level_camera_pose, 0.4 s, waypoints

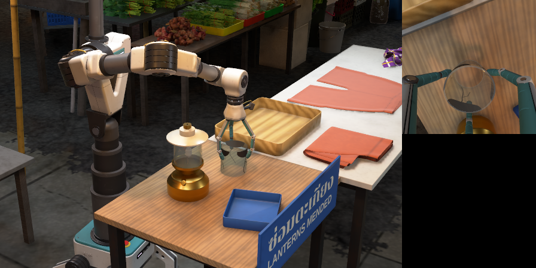R 121 1016 2047, 0 100 0, 12 0 -99, 93, tips 0 -52 199, 46 27 200, -46 27 200. Base. Camera 1092, 0 42 91, 100 0 0
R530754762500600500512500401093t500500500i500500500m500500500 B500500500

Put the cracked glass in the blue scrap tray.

R532744753500600500512500401078t500516498i479487497m522487497
